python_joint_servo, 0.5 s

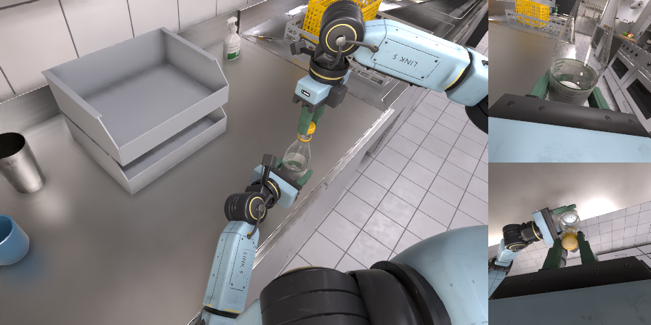R joints 98 -12 -82 61 -86 99 -149, 439 128 267, 0 0 -100, 67 -74 0, 30. L joints -5 17 -8 118 -116 41 -44, 451 115 108, 70 -70 -17, -71 -71 1, 60. Torso joints 373. Camera -41 342 698, 65 -12 -75, -7 -99 10
right.servo_j([1.704, -0.204, -1.436, 1.062, -1.505, 1.729, -2.599])
right.gripper.move(0.030)
left.servo_j([-0.080, 0.299, -0.139, 2.052, -2.021, 0.723, -0.769])
left.gripper.move(0.060)
torso.move(0.373)

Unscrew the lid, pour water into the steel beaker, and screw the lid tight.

right.servo_j([1.674, -0.196, -1.455, 1.083, -1.521, 1.702, -2.590])
right.gripper.move(0.022)
left.servo_j([-0.081, 0.300, -0.139, 2.054, -2.021, 0.723, -0.769])
left.gripper.move(0.057)
